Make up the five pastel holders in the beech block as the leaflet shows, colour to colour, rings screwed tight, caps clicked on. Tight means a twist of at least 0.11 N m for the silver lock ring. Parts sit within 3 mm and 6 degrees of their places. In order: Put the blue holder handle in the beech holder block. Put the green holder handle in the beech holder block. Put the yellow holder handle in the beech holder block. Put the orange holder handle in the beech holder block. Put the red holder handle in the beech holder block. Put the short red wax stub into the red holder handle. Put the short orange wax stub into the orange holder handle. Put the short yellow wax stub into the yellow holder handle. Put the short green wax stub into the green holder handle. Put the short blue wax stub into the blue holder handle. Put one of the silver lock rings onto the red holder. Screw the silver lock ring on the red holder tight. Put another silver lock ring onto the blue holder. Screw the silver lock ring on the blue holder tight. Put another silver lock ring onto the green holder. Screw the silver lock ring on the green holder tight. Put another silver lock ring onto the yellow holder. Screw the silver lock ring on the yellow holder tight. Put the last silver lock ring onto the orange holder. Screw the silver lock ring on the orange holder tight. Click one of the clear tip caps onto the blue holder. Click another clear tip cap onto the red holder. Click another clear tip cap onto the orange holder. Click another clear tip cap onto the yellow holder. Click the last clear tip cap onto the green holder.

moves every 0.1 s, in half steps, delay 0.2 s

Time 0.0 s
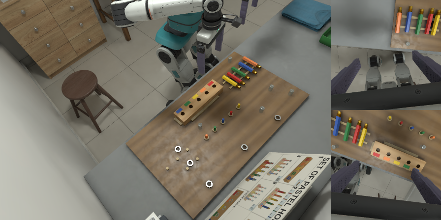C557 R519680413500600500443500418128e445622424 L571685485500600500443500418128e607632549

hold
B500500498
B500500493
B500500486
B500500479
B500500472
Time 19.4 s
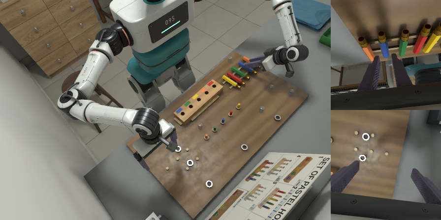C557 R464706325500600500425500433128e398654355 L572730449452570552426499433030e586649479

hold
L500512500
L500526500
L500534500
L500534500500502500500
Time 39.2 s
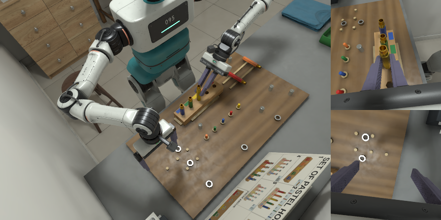C557 R465706324500600500425500433128e398654355 L506720401447571453433500574020e589658489

L500526500
L500514500
hold
hold
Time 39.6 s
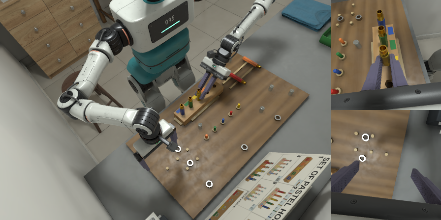C557 R465706324500600500425500433128e398654355 L506727401447571453433500574020e589662488

L500500500500500500510
hold
hold
hold
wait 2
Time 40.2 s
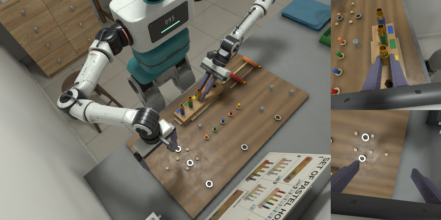C557 R465706324500600500425500433128e398654355 L506728401447571453433500574029e589662488

L502498502
L511486511
L526472522502500500500
L549466540516492505500
L571468557533484509500e507466566
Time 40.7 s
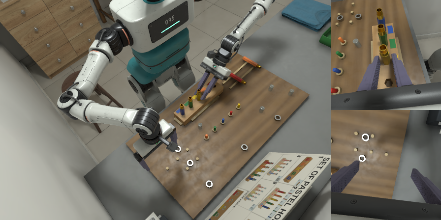C557 R465706324500600500425500433128e398654355 L507726403447571453433500574030e590660493

Re500500502 L588484569553474514500e503468558
L599500578572466518500
L601508582583458515500
L603512582587454511500e498476494
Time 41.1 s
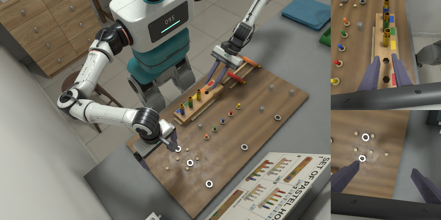C557 R465706324500600500425500433128e398654355 L521721414448578464425479563030e591655503

Re500502500 L605514582589452503500e498474480
L607514582590452497500e499484468
L607514584589454489500e499484458
L607516584589454483500e496486452
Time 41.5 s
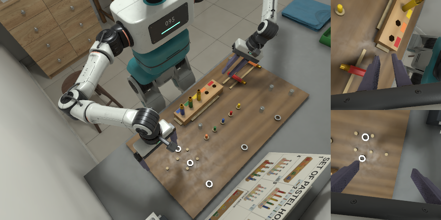C557 R465706324500600500425500433128e398654355 L547723433447585503415447503030e591650504

L605512578584456477500e496494444
L596514573578462476500e494502444
L575516558560472477500e494506448
L551518538543482483500
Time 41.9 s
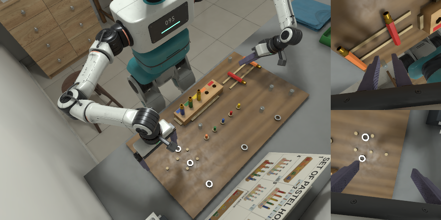C557 R465706324500600500425500433128e398654355 L567725449450579534418469452030e590649496

L528516522525490488500
L513514511
L506508504504500496500
hold
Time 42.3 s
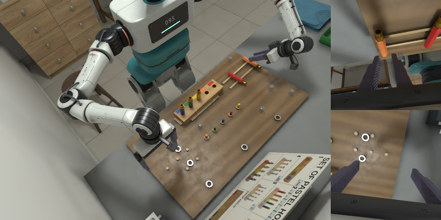C557 R465706324500600500425500433128e398654355 L578729458452571552425498433030e589651488

hold
hold
L500512500
L498526500
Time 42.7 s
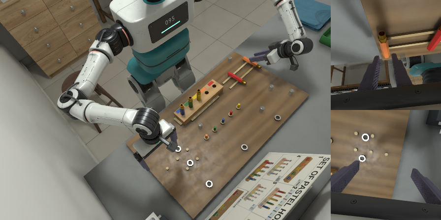C557 R465706324500600500425500433128e398654355 L579730458453571553425500433030e589651487

L498534500
L500534500
L500526500
L500516500500500500471
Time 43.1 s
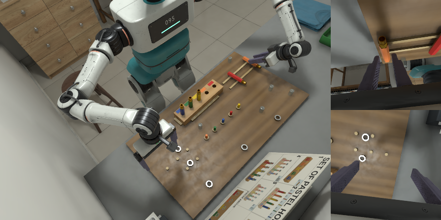C557 R465706324500600500425500433128e398654355 L579734458453571553425500433030e589654486

hold
L500502500
hold
hold
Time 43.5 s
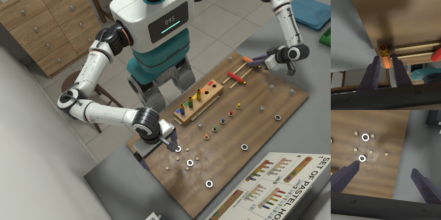C557 R465706324500600500425500433128e398654355 L579738458453571553425500433030e589656485

hold
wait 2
L498478498496502502500
L489456491490504505500
L459444469467516513500e507464538
